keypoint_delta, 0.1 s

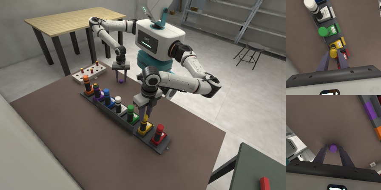R -107 728 890, 0 100 0, -99 0 -14, 50. L 64 577 428, 1 100 0, 79 0 61, 32. Base. Camera 747, 7 70 71, 100 -9 0

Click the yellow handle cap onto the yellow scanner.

R500500500461500494540500506 L500503500522500517478500482 B500500500
